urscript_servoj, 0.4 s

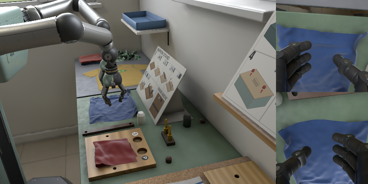R joints 98 0 -113 81 -68 12 -19, 522 47 99, 0 0 -100, -98 -20 0, 38, tips 0 -29 145, 23 26 147, 0 27 147, -23 27 147. L joints 106 46 -124 111 -66 3 -17, 486 265 99, 0 0 -100, 98 19 0, 38, tips 0 29 145, 23 -27 147, 0 -27 146, -23 -27 147. Torso joints 733. Base. Camera 635 -1060 662, 0 90 -43, 100 -3 -6
servoj([1.7147, -0.0066, -1.9756, 1.4135, -1.1850, 0.2027, -0.3363]) # right
rq_move(179) # right
set_thumb([0.000, -0.029, 0.145]) # right
set_index([0.023, 0.026, 0.147]) # right
set_middle([0.000, 0.027, 0.147]) # right
set_ring([-0.023, 0.027, 0.147]) # right
servoj([1.8586, 0.8086, -2.1611, 1.9317, -1.1471, 0.0496, -0.3012]) # left
rq_move(178) # left
set_thumb([0.000, 0.029, 0.145]) # left
set_index([0.023, -0.027, 0.147]) # left
set_middle([0.000, -0.027, 0.146]) # left
set_ring([-0.023, -0.027, 0.147]) # left
set_torso([0.733])
set_base([0.000, 0.000, 0.0000])

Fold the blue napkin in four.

servoj([1.6062, -0.0215, -2.0429, 1.3060, -1.1105, 0.1549, -0.3814]) # right
set_ring([-0.023, 0.027, 0.146]) # right
servoj([1.7326, 0.7492, -2.2042, 1.7943, -1.0312, -0.0006, -0.3934]) # left
rq_move(177) # left
set_ring([-0.023, -0.026, 0.146]) # left
set_torso([0.736])
